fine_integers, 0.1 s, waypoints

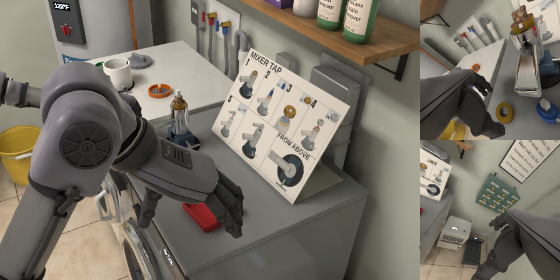R 457 -199 403, 0 0 -100, 100 0 0, 96, tips 15 -12 123, 26 105 124, 5 106 125, -16 106 122, -40 102 103. L 338 532 77, 2 3 -100, -50 -87 -3, 69, tips 15 -2 124, 24 -86 125, 5 -86 125, -11 -40 66, -27 -37 60. Base. Camera 430 -603 822, 12 80 -59, 99 -15 -1
45734,-19909,40341,-22206,-22211,-7,9600,1501,-1203,12307,2592,10541,12444,500,10633,12533,-1610,10617,12174,-3972,10202,10319,33814,53217,7744,-30040,8065,-192,6889,1510,-238,12418,2408,-8626,12538,500,-8628,12536,-1133,-4028,6583,-2701,-3743,5952,0,0,0

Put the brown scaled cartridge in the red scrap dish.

45727,-19912,40249,-22219,-22217,3,9600,1499,-1201,12307,2591,10539,12445,500,10631,12533,-1610,10615,12175,-3972,10200,10320,36470,52768,18126,-29089,11318,-45,4081,1502,-1836,12421,2287,-7356,12539,500,-7363,12538,-1140,-4036,6567,-2740,-3728,5827,15,13,2
